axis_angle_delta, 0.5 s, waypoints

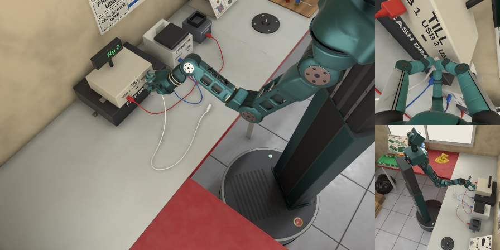R 504 -381 923, 50 -66 -56, -52 -75 42, 6, tips 0 -16 151, 2 1 149, -14 8 151. Base. Camera 514 425 1918, -9 -49 -87, -97 24 -3

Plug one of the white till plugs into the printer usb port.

position: -0.1 0.0 -0.1; rotation: 0.78 0.63 0.01 0.4; gripper: 1.2; thumb: 0.0 -0.2 0.0; index: 0.2 0.1 0.0; middle: -0.1 0.1 0.0
base: 0.0 0.0 -0.1
